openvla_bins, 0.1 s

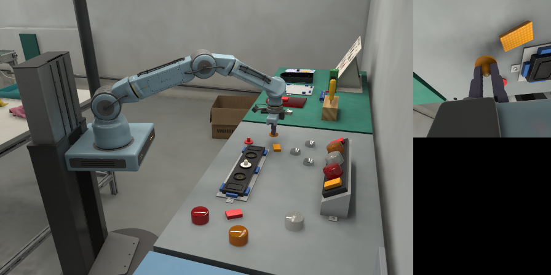R 297 -32 1595, 5 90 43, -34 42 -84, 14. Base. Camera 719, -4 -90 -42

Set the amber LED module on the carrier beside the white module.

118 134 115 128 128 128 38 128 128 128
